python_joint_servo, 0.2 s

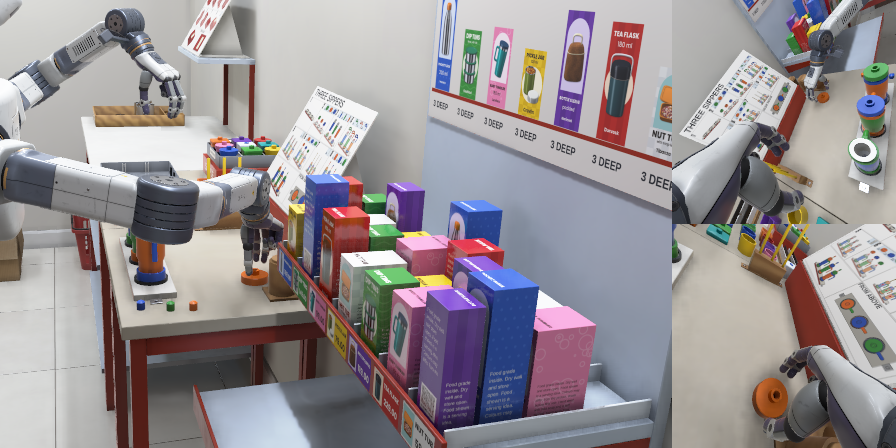R joints 82 33 -92 90 86 -47 -4, 590 -40 892, 0 0 -100, 50 87 0, 66, tips 15 6 124, 24 87 125, 6 87 125, -10 41 66, -21 39 60. L joints 99 79 -64 116 108 -84 2, 433 310 1161, -1 0 -100, -77 64 1, 57, tips 15 -10 125, 24 -82 125, 6 -83 125, -9 -40 66, -21 -39 59. Torso joints 668. Base. Camera 228 -1577 1471, 32 90 -29, 95 -32 5
right.servo_j([1.423, 0.580, -1.597, 1.568, 1.494, -0.820, -0.073])
right.gripper.move(0.066)
right.move_thumb(0.015, 0.006, 0.124)
right.move_index(0.024, 0.087, 0.125)
right.move_middle(0.006, 0.087, 0.125)
right.move_ring(-0.010, 0.041, 0.066)
right.move_little(-0.021, 0.039, 0.060)
left.servo_j([1.727, 1.385, -1.112, 2.018, 1.879, -1.462, 0.026])
left.gripper.move(0.057)
left.move_thumb(0.015, -0.010, 0.125)
left.move_index(0.024, -0.082, 0.125)
left.move_middle(0.006, -0.083, 0.125)
left.move_ring(-0.009, -0.040, 0.066)
left.move_little(-0.021, -0.039, 0.059)
torso.move(0.668)
base.move(0.000, 0.000, 0.000)

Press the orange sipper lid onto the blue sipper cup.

right.servo_j([1.419, 0.579, -1.599, 1.566, 1.485, -0.812, -0.071])
left.move_thumb(0.015, -0.011, 0.125)
left.move_index(0.024, -0.083, 0.125)
left.move_ring(-0.010, -0.040, 0.066)
left.move_little(-0.022, -0.039, 0.059)
